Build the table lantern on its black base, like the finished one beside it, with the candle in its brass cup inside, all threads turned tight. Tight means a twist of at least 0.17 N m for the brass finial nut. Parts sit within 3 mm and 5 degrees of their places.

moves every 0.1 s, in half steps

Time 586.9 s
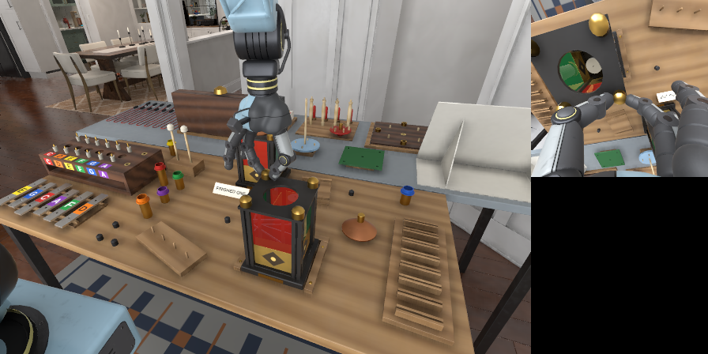C532 R497581391500600500425500566017t500478674i530594676m500519677r470598675e477445299

hold
hold
R498500498
hold
R498500498500504502500
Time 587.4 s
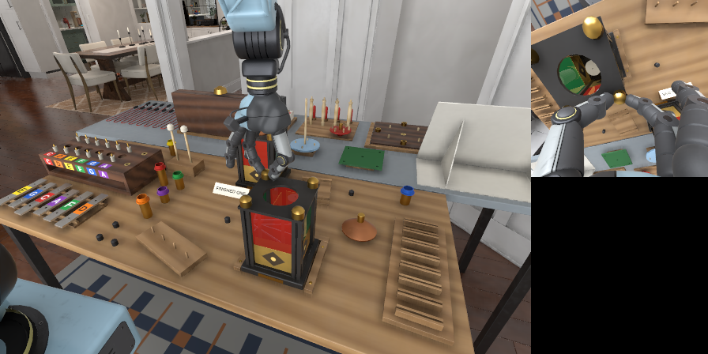C532 R497581391501600500428500569017t500479674i530594676m500519677r470595676e475444300

R498500498500518502500
R498500498500530500500
R498500498500538500500
R500502500500536500500
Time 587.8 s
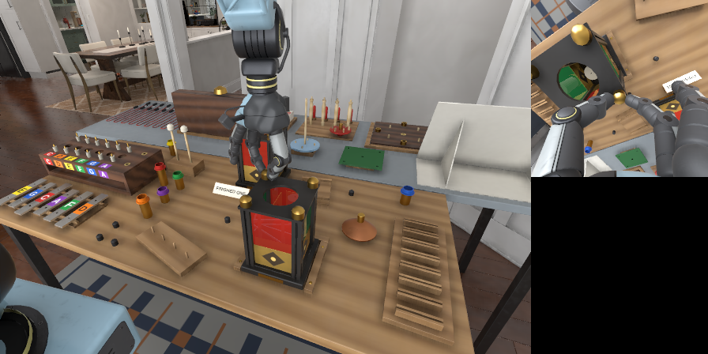C532 R497581391500600500443500582016t500479674i530594676m500519677r470595676e473443301

R498504498500524502500
hold
Rt500519492i500501500m500467483
R502512498t500516494i500502500m500475488r500502499
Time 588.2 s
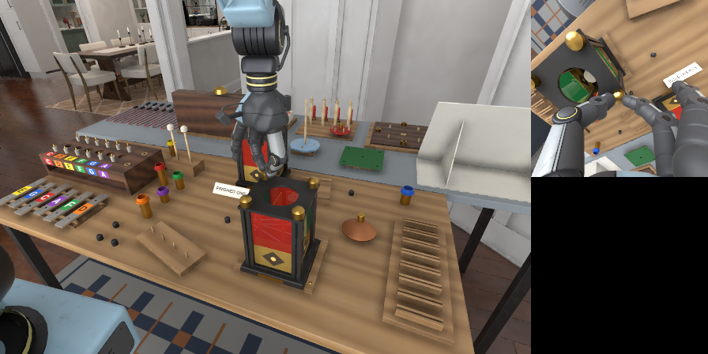C532 R497580391500600501449499586010t500481673i530595676m500514675r470595676e471442301

R500502500500500500500i500503499r500503499
hold
R500504502t500517493i500502499m500473487r500502499
Rt500518493i500502499m500472486r500501499
hold
R500502500
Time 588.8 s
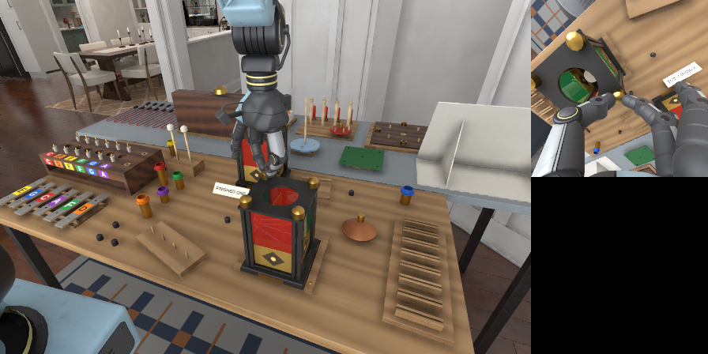C532 R497579391500600501449499586009t500482674i530599674m500514676r470599674e471442301

hold
Rt500519493m500471485
hold
R500502500
hold
Rm500470483
hold
Rt500513494m500476488
Rt500505499m500492497
Rt500499500m500501500
hold
Rt500499500m500501500
Rt500499500m500502500
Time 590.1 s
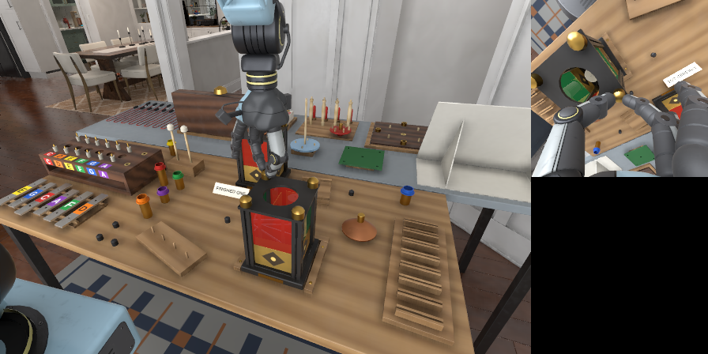C532 R497579390500600501449499586011t500481675i530599674m500515677r470599674e470442301

Rt500497500m500504500
Rt500492500i500509495m500510500r500509495
Rt500489501i500515491m500512501r500515491
Ri500516490m500508501r500516490
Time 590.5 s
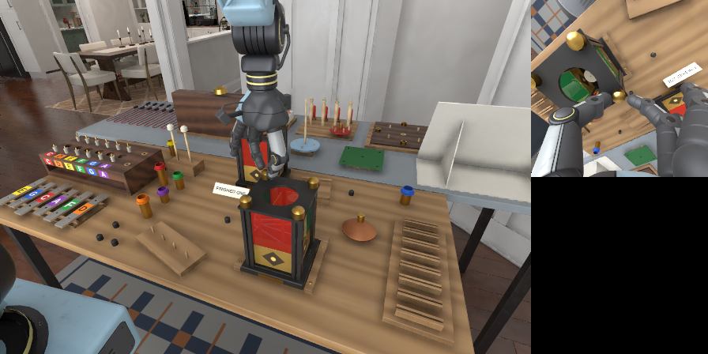C532 R497579391500600501449499586029t500473675i530609668m500525677r470609668e470442301

Rt500496501i500514490m500503501r500514491
Rt500500501i500511492r500511492
Rt500501500i500508494r500507494
Ri500505496r500504497
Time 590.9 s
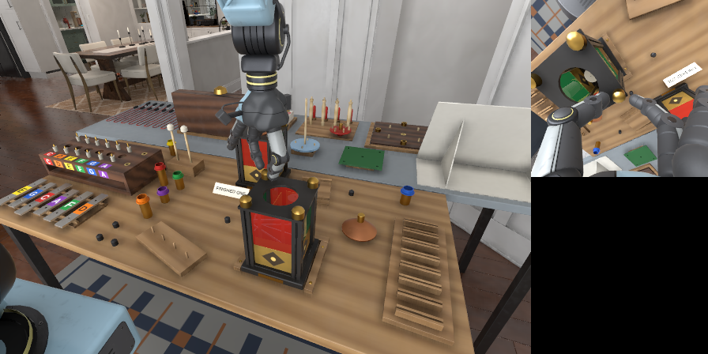C532 R497579391500600501449499586032t500471676i530623658m500527678r470621661e470442301

R500504500r500505496
R500508500r500504497
R500512500
hold
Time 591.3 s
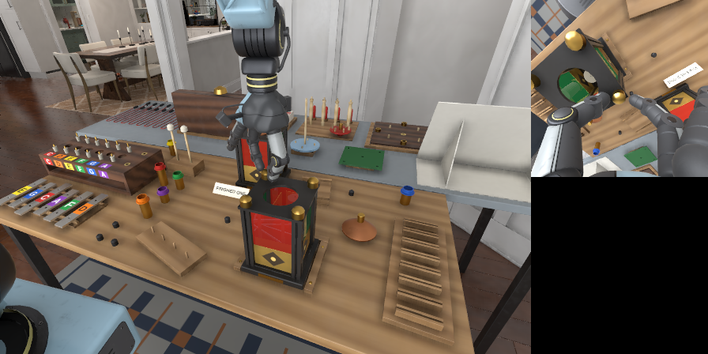C532 R497581391500600500449499586032t500471676i530624657m500527678r470624657e471442301

R500502500
R500494500
R500486500
R500480500
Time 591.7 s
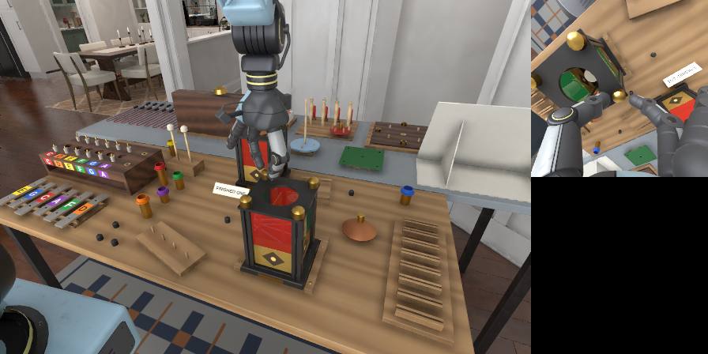C532 R497579391500600501449499586032t500471676i530624657m500527678r470625657e470442301

R500478498500494500500
R502484498500462500500
R504492497500426500500
R504498497498402500500e542518470
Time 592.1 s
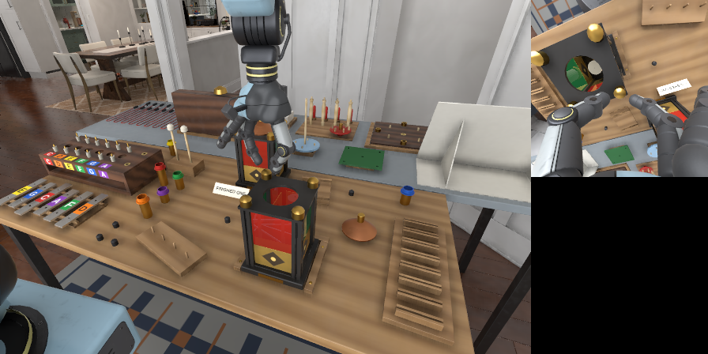C532 R497575390500600501424499565032t500471676i530624657m500527678r470625657e471442298

R502498500500400500500
R500500500500432500500
R502500500500470500500
hold
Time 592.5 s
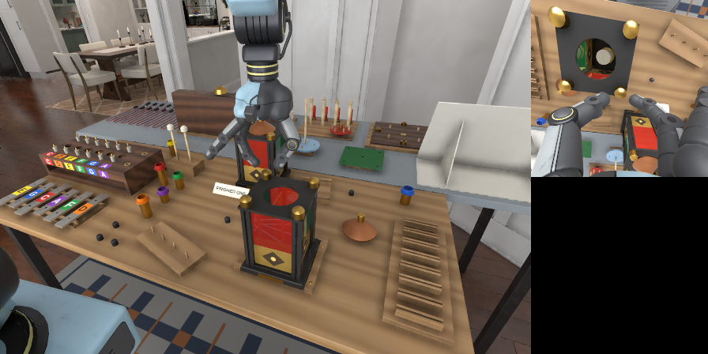C532 R498575390500600500404500530032t500471676i530624657m500527678r470625657e477445294

hold
hold
hold
R496518503
R494532503
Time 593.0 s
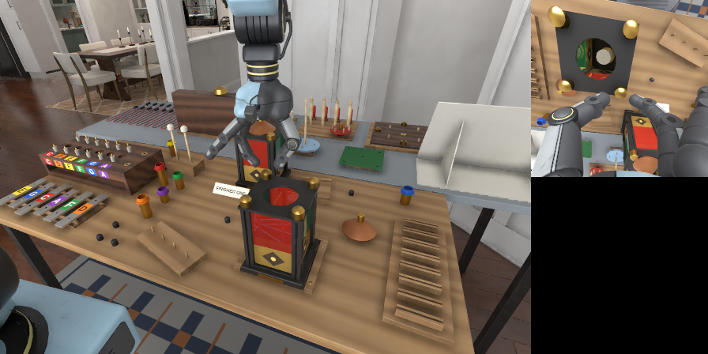C532 R498575390500600500405500530032t500471676i530624657m500527678r470625657e478445294

R494538503
R496532501
R500520500
hold
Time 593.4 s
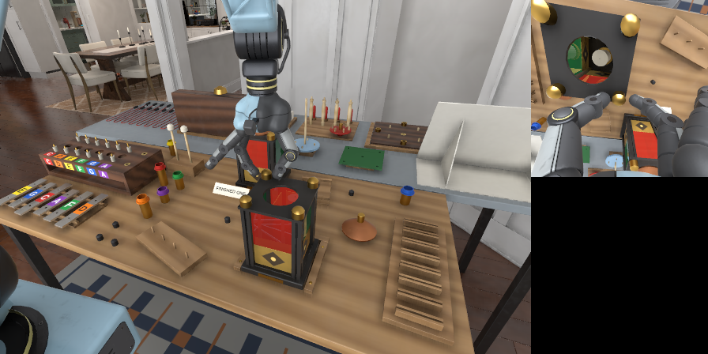C532 R497581390500600500405500530032t500472676i530624657m500527678r470625657e480447297

R500504502
hold
Rt500499501
Rt500502501m500496500
Rt500506500m500493500
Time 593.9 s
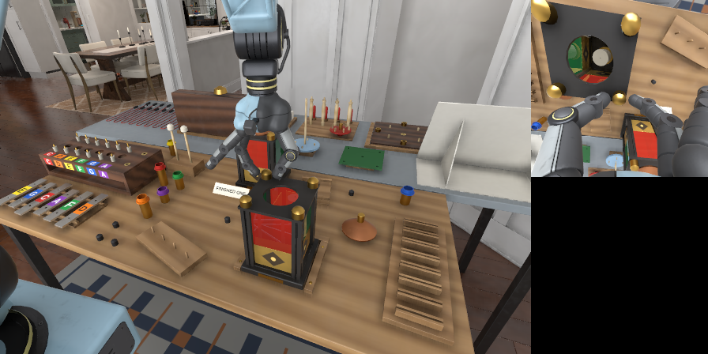C532 R497581390500600500405500530029t500472676i530624657m500525678r470625657e480447297

Rt500509500m500490500
Rt500503499m500496499
Rt500510496i500496503m500484493r500496504
Rt500519492i500493506m500470485r500493506
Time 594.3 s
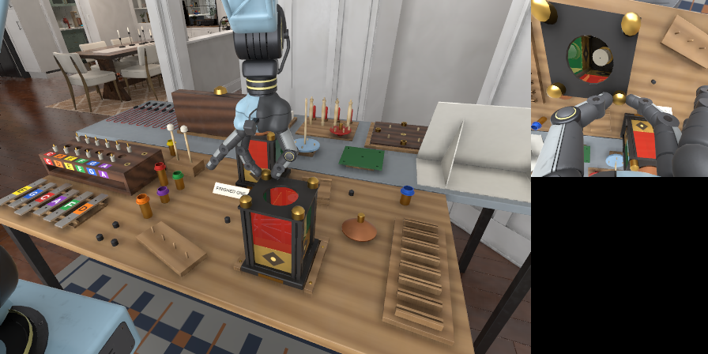C532 R497581391500600500405500530020t500477675i530622659m500520677r470623658e480447297

Rt500526488i500492506m500462479r500493506
Rt500525489i500492506m500463480r500492506
Rt500525489i500492506m500462480r500492506
Ri500492505r500492506
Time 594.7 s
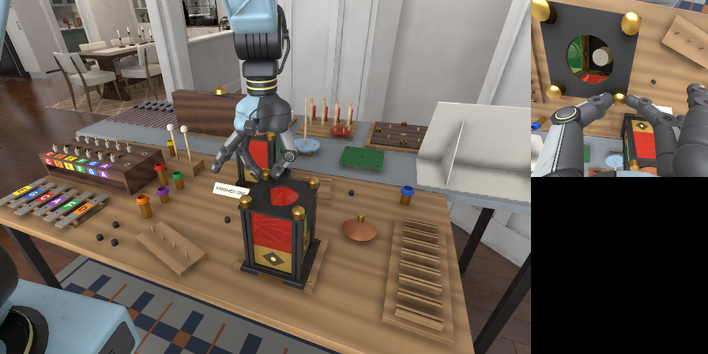C532 R497581391500600500405500530018t500478675i530612667m500519677r470613666e480447297

Ri500492505r500492505
Ri500492505r500492505
Ri500492505r500493504
R500502500500504500500i500492505r500493504
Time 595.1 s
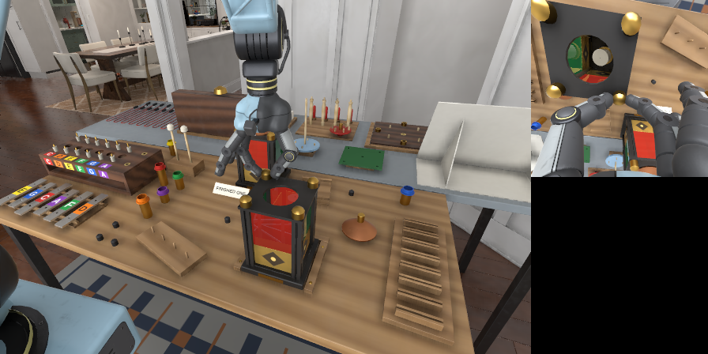C532 R497581391500600500405500530018t500478675i530604672m500519677r470605672e480447297

R500500500500524500500i500493503
R500500500500548500500r500495502
R500500500500562500500t500520492i500496502m500469486r500496502e471484510
R498498500500560500500i500497501m500470486r500496502
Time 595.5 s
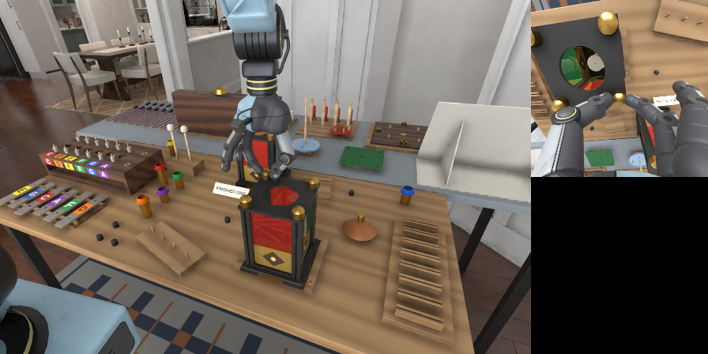C532 R497581391500600500419500559018t500478675i530596676m500519677r470598675e477445299

R498498498500540502500t500523491m500466483r500496501
Rt500525489i500499500m500463480r500498501
Rr500499500
R496500499500500500500
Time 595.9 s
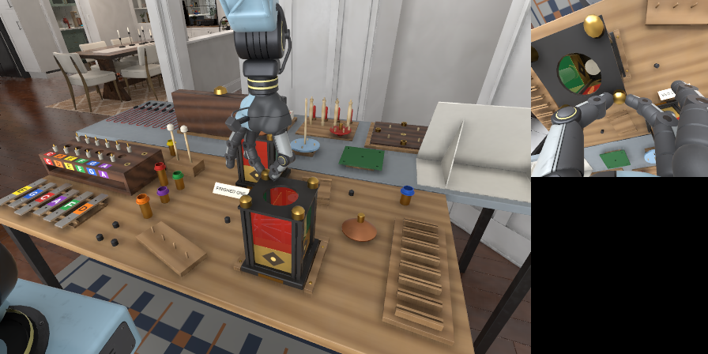C532 R497581391500600500426500568017t500478675i530594676m500519677r470595676e475444300

hold
hold
R500502500
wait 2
R498500498
R500502500500500500500
hold
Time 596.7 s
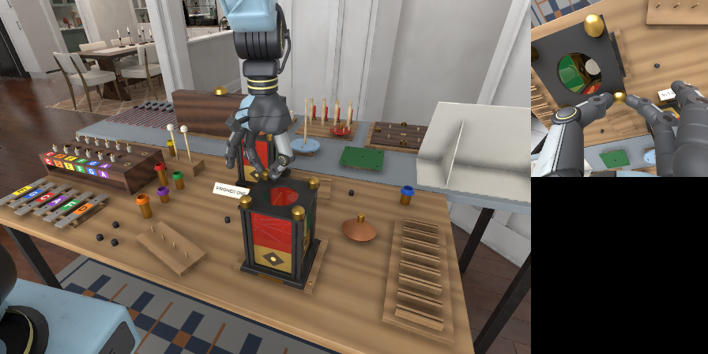C532 R497581391500600500426500567017t500478675i530594676m500519677r470594676e475444300

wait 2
Rt500518493m500473487
Rt500505498m500491497
Rt500499500m500500501
Rm500501500
Rt500499500
Rm500500499
Rt500497500m500502499
Rt500496500m500503500
Rm500502500
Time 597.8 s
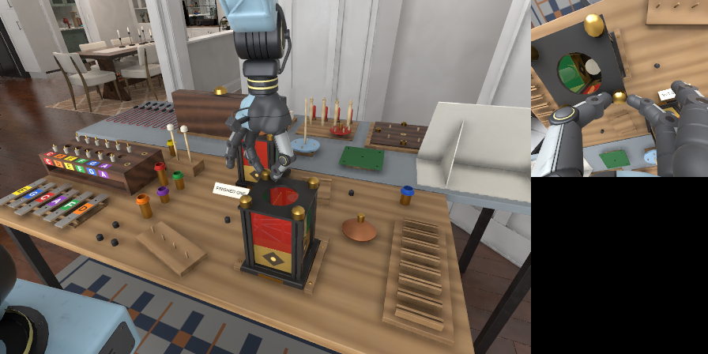C532 R497581391500600500426500567025t500474675i530594676m500523677r470594676e475444300

Ri500509496m500503500r500509496
Ri500517491r500515492
Ri500519489r500519489
Rt500500501i500515490r500516489
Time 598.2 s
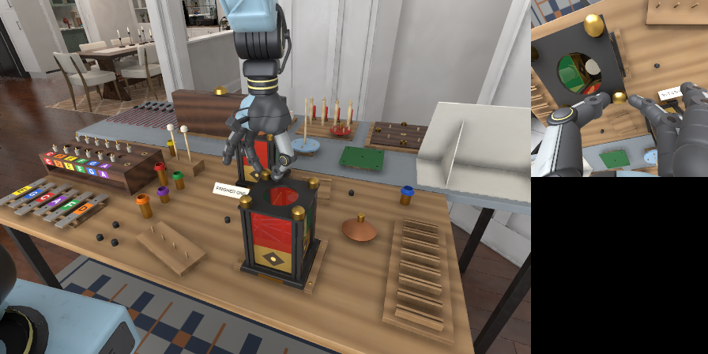C532 R497581391500600500426500567030t500472675i530609669m500526678r470608669e475444300

R498500498i500511492r500511492
R495498497i500508494r500508494
R495498497500502500500t500499500i500506496r500505496
R498492500i500504497r500504497
